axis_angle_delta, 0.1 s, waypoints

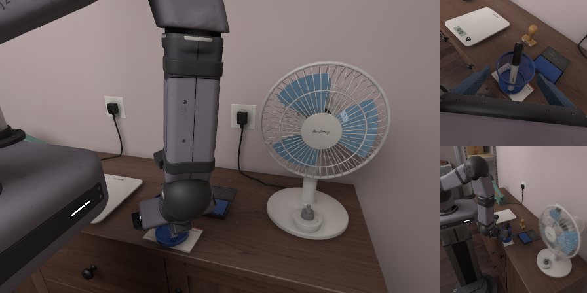R 141 324 62, -45 57 -69, 78 62 1, 125. Camera 397 -106 452, -27 88 -40, 96 29 -1

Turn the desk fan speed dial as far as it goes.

position: 1.0 -1.4 0.4; rotation: 0.32 0.04 -0.95 0.8
